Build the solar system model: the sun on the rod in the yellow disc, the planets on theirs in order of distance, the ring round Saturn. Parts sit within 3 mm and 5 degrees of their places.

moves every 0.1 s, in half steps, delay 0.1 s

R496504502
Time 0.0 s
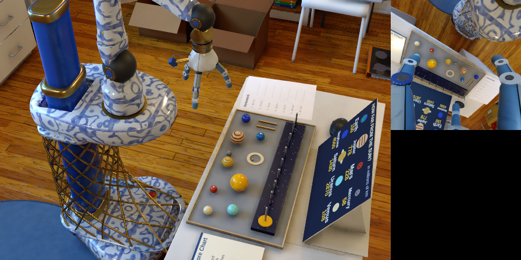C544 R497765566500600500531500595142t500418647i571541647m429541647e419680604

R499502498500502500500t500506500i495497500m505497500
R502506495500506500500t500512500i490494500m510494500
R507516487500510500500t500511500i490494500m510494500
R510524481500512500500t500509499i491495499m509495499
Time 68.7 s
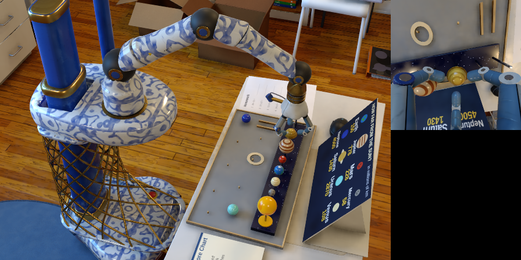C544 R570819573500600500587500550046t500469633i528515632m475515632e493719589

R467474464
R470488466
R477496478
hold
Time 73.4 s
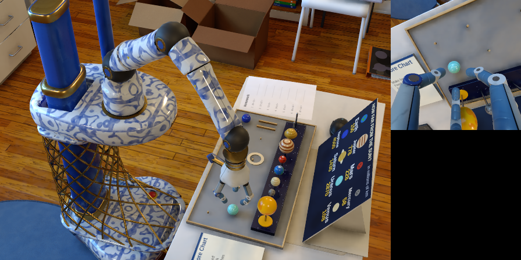C544 R518826507500600500593500536046t500469647i527515647m473515647e470710557

R494522501500502500500
R496516500
R496510500
R496504502
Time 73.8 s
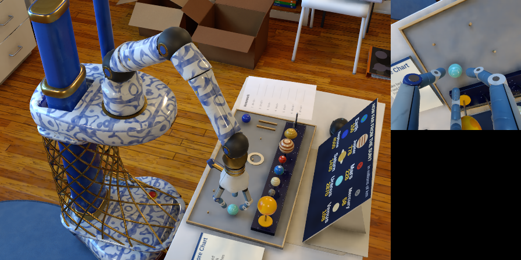C544 R517831507500600500594500535046t500469647i527515647m473515647e471712555

R496502502
hold
hold
R496510500
R496520500
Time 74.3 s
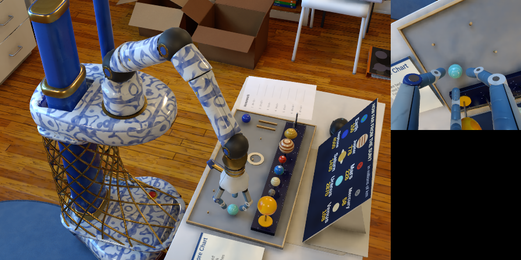C544 R517831507500600500594500535046t500469647i527515647m473515647e472713555

R496530500
R496536500
R496530502
R496520502
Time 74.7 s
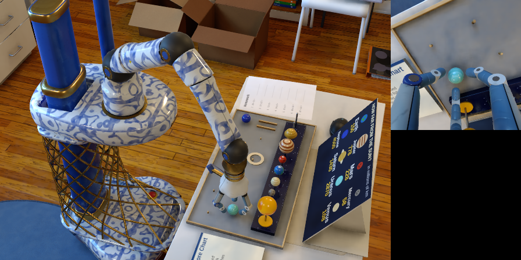C544 R517838507500600501594500535046t500469647i527515647m473515647e473717553

R496510502
hold
hold
Rt500504500i497498500m502499500
Rt500506500i495497500m504497500
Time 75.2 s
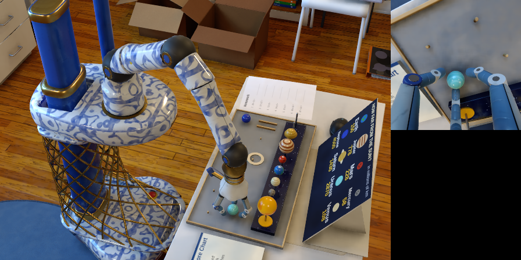C544 R517840507500600500594500535046t500469647i527515647m473515647e474717552

Rt500506500m504497500
Rt500506500i495497500m504497500
Rt500506500i495497500m505498500
Rt500506500i495497500m505498500
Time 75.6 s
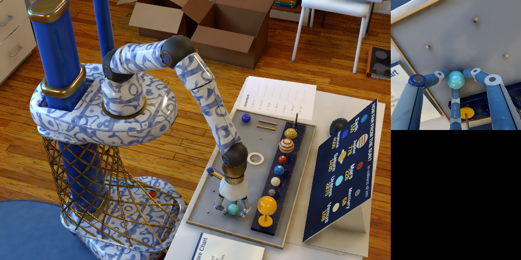C544 R517840507500600500594500535033t500476647i521512647m478512647e474717552

Rt500500499i500500499m505498500
Rt500507497i492495496m507496497
Rt500513494i484491492m513492493
Rm513492493
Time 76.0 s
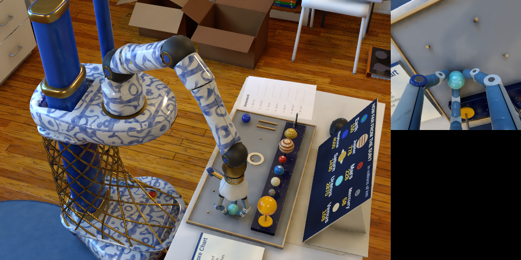C544 R517840507500600500594500535029t500478647i520511646m481511647e474717552

R496498502
R496488502i486492493
R496476502
R499456507
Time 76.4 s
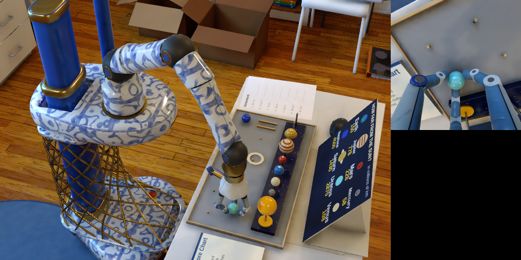C544 R517838507500600500594500535028t500478647i519511646m480511647e473717553

R507440517
R521434539500498500500
R536438558500496500500t500513495i486490493m514492493
R548452572500496500500
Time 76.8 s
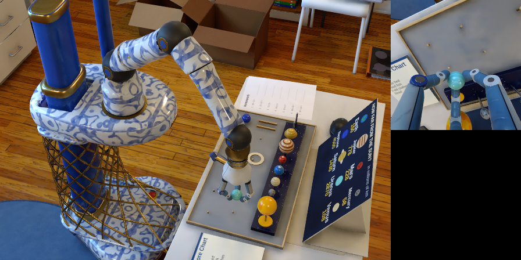C544 R521825512500600500593500536028t500479647i519512646m480511647e471710558

R552466579500496500500t500512495i487491493m513493493
R554476582500496500500
R556478586500496500500i487491494
R556480586503494501500e553532535
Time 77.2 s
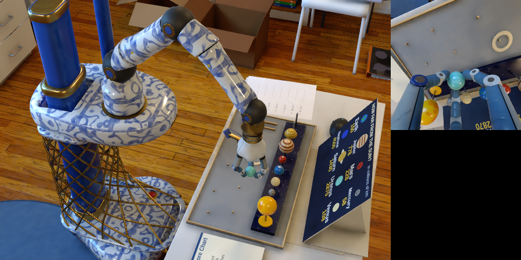C544 R533818529500600499592500538028t500479647i519511646m480511646e473705569

R556480583502494499500
R555480584500494500500
R554480582500496500500
R555480584500496500500
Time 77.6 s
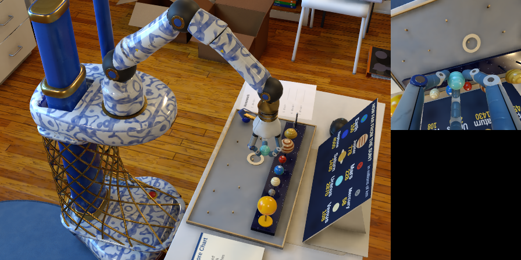C544 R548813550500600500590500543028t500479647i519511647m481511646e479705581

R555480584500494500500
R555480584502494499500
R555480584502496499500
R554482582500496500500
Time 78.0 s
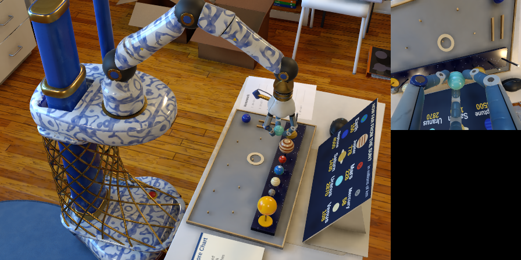C544 R559809565500600500589500546028t500479647i519511647m481511646e483706587

R552488583500494500500
R549502578
R542518568501496497500i486490493m513492494
R529534550t500514494i484489492m515491493
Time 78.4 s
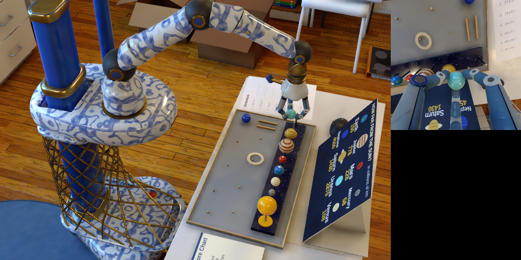C544 R571808582499600500587501548028t500479647i519511647m481511646e489713594

R515542528499498498500t500512495i486491493m512492494
R504538512500498500500
R497526504
R494512501
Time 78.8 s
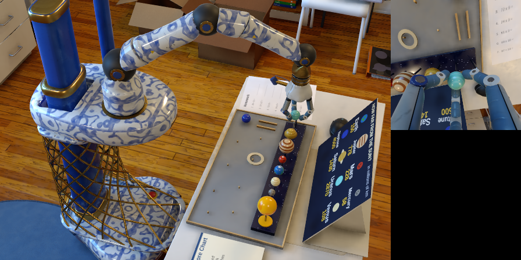C544 R575816588499600500587501550028t500479647i519511646m481511646e495720597

R494504501
hold
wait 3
R496504500
R498510501
